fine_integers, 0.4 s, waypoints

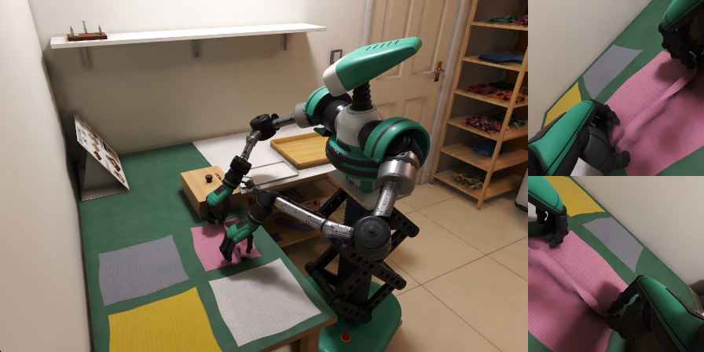R 535 -112 28, 0 0 -100, 99 16 0, 8, tips 14 35 124, 21 47 124, 4 68 124, -12 52 122, -28 90 109. L 525 81 24, -1 1 -100, -99 12 1, 50, tips 15 -14 124, 21 -80 126, 4 -79 125, -12 -80 122, -27 -82 110. Base. Camera 801 1001 815, -33 -82 -47, -93 37 0
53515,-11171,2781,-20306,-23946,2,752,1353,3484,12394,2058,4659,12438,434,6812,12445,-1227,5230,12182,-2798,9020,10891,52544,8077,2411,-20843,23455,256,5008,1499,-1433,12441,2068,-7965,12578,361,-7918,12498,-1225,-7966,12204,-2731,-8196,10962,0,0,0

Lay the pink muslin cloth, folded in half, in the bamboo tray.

53481,-11139,1806,-20303,-23942,-13,0,1552,4453,12110,2000,4107,12222,454,6824,12418,-1234,5265,12189,-2759,9016,10901,52564,8037,1707,-20846,23457,242,5025,1513,-1435,12446,2063,-7945,12576,365,-7925,12494,-1221,-7973,12200,-2721,-8194,10963,-8,-3,-1
